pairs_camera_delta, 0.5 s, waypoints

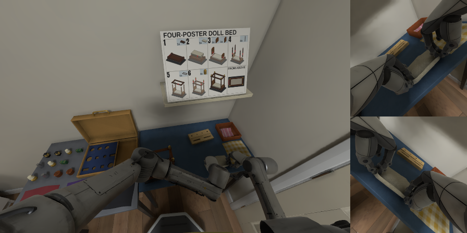R 355 310 763, -5 72 69, -37 -66 66, 0, tips 18 48 131, 26 61 134, 6 58 133, -11 46 60. L 226 328 745, 7 71 70, -1 71 -71, 0, tips 18 -47 132, 25 -60 135, 6 -57 134, -11 -47 60. Base. Head -4 45. Camera 784, 0 -71 -71

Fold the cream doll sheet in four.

R: position x=+0 y=-18 z=-14 rotation rx=+0.4 ry=+0.0 rz=+0.8 thumb thumb_x=+1 thumb_y=+13 thumb_z=-5 index index_x=-2 index_y=-7 index_z=-3 middle middle_x=+0 middle_y=-7 middle_z=-3 ring ring_x=+0 ring_y=+0 ring_z=+0 | L: position x=-1 y=-18 z=-13 thumb thumb_x=+1 thumb_y=-15 thumb_z=-7 index index_x=-2 index_y=+10 index_z=-4 middle middle_x=-1 middle_y=+6 middle_z=-4 ring ring_x=+0 ring_y=+1 ring_z=+0 | base forward=+0 left=+0 turn_left=+0.0
